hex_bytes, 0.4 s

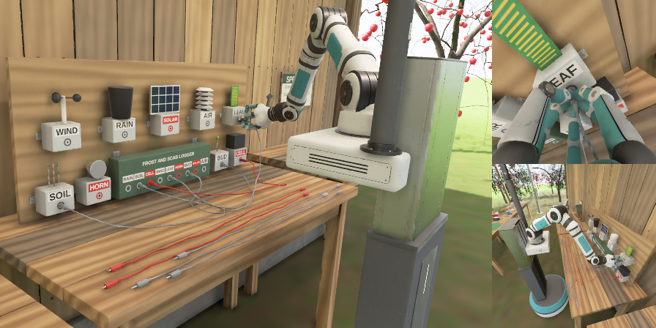R 5 276 1830, -76 30 58, 23 96 -18, 6, tips 0 -12 141, 11 -2 146, 7 9 142, -6 8 142, -10 -3 145. Base. Camera 514, 1 25 97, 100 -6 0

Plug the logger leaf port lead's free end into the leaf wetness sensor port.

8027D7870800800800E688008008008008008008008008008008008008008008007FC8007FE
